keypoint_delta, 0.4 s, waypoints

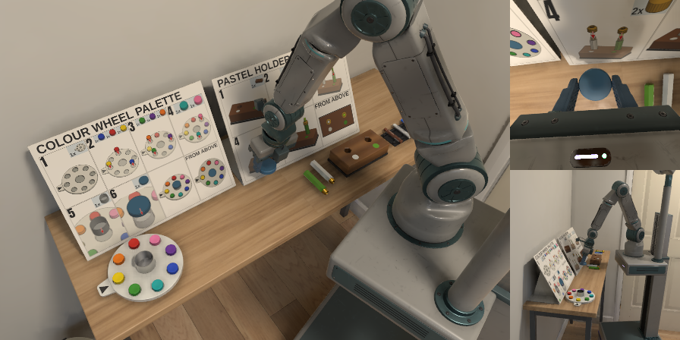R 31 802 754, -14 97 21, 84 0 54, 51. Base. Camera 893, 0 74 67, 100 0 0

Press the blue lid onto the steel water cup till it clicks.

R385500397508501505491500495 B500500500
